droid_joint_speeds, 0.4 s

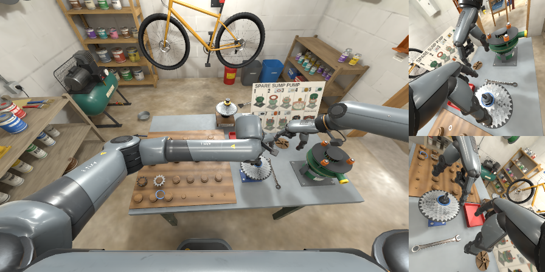R joints 58 100 -78 112 123 -36 -46, 504 -357 208, 0 -1 -100, 61 80 -1, 50, tips 16 1 124, 28 91 125, 6 44 75, -13 40 66. L joints 60 13 -73 98 39 -63 53, 450 -233 202, -13 -9 -99, -69 72 2, 68, tips 17 12 122, 29 -102 125, 6 -43 75, -13 -40 66. Torso joints 797. Base. Head 0 50. Camera 127 0 706, 64 0 -77, 0 -100 0

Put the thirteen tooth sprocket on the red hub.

[0.00, 0.00, 0.00, 0.01, -0.01, 0.00, 0.01, 0.48, 0.000, 0.000, 0.000, 0.000, 0.000, 0.000, 0.000, 0.000, 0.000, 0.000, 0.000, 0.000, -0.03, 0.07, 0.01, 0.08, -0.01, -0.01, 0.00, 0.40, 0.000, -0.031, 0.004, -0.002, 0.029, 0.003, 0.000, 0.000, 0.000, 0.000, 0.000, 0.000, 0.000, 0.000, 0.000, 0.000, 0.00, 0.00]
